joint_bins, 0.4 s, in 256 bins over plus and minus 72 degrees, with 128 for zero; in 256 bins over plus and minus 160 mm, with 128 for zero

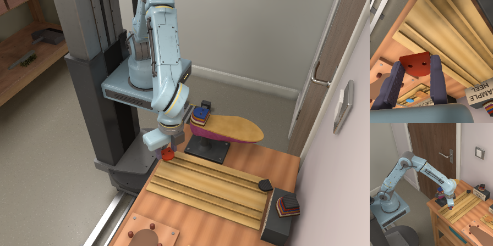R joints 47 31 -9 96 -10 62 -42, 374 -419 949, 0 0 -100, 55 84 0, 39. Torso joints 468. Base. Camera 630 -936 1635, -27 65 -71, 92 39 1

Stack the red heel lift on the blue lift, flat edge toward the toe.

107 121 109 124 131 145 196 102 128 128 128 128
